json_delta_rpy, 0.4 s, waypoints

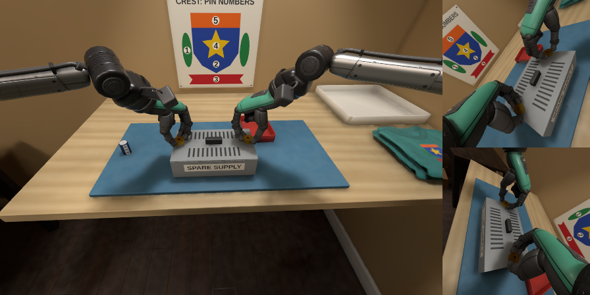R 531 -96 102, 0 -2 -100, 57 82 -1, 18, tips 17 30 124, 24 62 125, 6 64 125, -10 41 56, -22 41 51. L 532 87 101, 0 -1 -100, -84 54 0, 18, tips 14 -32 123, 24 -66 125, 6 -63 125, -10 -41 57, -22 -42 51. Base. Head -3 33. Camera 148 -4 394, 76 -4 -65, -5 -100 1

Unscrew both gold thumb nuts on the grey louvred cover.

{"right": {"position": {"x": 1.0, "y": 0.1, "z": -1.2}, "rotation": {"roll": 0.8, "pitch": 0.4, "yaw": 47.6}, "grip": 0.03, "thumb": {"thumb_x": -0.8, "thumb_y": 16.8, "thumb_z": -5.1}, "index": {"index_x": -1.5, "index_y": -7.3, "index_z": -2.2}, "middle": {"middle_x": 0.3, "middle_y": -6.3, "middle_z": -2.6}, "ring": {"ring_x": -0.1, "ring_y": 1.0, "ring_z": -0.5}, "little": {"little_x": 0.7, "little_y": -0.8, "little_z": 0.3}}, "left": {"position": {"x": 0.2, "y": -1.1, "z": -2.3}, "rotation": {"roll": 0.5, "pitch": 0.3, "yaw": 47.5}, "grip": 0.03, "thumb": {"thumb_x": 4.9, "thumb_y": -14.9, "thumb_z": -5.0}, "index": {"index_x": -1.4, "index_y": 6.4, "index_z": -1.9}, "middle": {"middle_x": -0.2, "middle_y": 5.7, "middle_z": -2.2}, "ring": {"ring_x": 0.0, "ring_y": -0.9, "ring_z": -0.9}, "little": {"little_x": 0.5, "little_y": 0.7, "little_z": 0.2}}}
